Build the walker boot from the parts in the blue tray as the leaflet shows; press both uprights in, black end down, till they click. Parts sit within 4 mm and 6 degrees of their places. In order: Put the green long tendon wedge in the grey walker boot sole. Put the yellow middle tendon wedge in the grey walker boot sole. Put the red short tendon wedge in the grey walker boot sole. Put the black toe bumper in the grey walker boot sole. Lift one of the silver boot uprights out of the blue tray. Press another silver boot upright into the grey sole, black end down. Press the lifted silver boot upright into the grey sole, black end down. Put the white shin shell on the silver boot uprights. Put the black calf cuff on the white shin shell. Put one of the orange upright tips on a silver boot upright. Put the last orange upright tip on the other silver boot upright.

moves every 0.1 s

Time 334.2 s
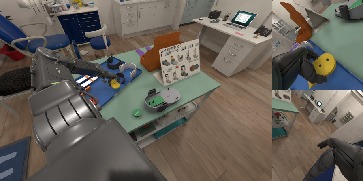C549 R643589207500600500572500569081t513489603i520589604m505590605r491533555l482532550e584564133 L459650399499600501421500439054t512494605i520427605m506427605r492464547l482465542e421558333 E548549

L564458463499546499500t503471495m499514498
L565463463499546499500
L566468462500546499500
L565476463500546500500t502469494
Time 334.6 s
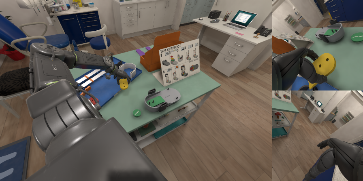C549 R643589207500600500572500569081t513489603i520589604m505590605r491533555l482532550e583564133 L480638387500600500401500484054t513494605i519428605m505427605r492464547l482465542e422556334 E548549

L564484464500546500500
L564493465500546500500
L564500465500546500500
L565506465500546500500e555549514
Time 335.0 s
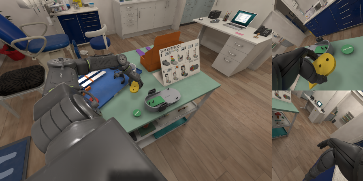C549 R643589207500600500572500569081t513489603i520589604m505590605r491533555l482532550e584564133 L501635376500600500406500535054t513494605i519427605m505427605r492464547l482465542e430572336 E548549

L565510464500546500500e563536516
L564511465500544500500e567522517
L560511467500541500500e567512515
L548511473501534500500e558505512
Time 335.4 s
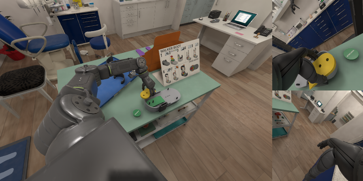C549 R643589207500600500572500569081t513489603i520589604m505590605r491533555l482532550e583564133 L521639365500600499434500575054t513494605i519427605m505427605r492464547l482465542e450582341 E548549

L534512480501525499500e544501508
L519515488500515499500e530499505
L508517494e518498503
L502513497
